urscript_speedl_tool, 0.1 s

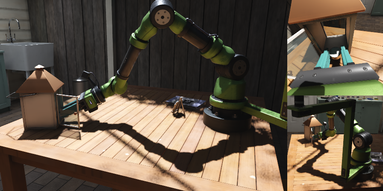R -292 301 874, -89 42 -15, -16 0 99, 37. Camera 346, 0 26 96, 100 0 0

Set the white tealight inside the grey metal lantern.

speedl(in_tool([0.030, -0.001, 0.116, -0.02, 0.00, 0.02]), a=5)
rq_move(168)
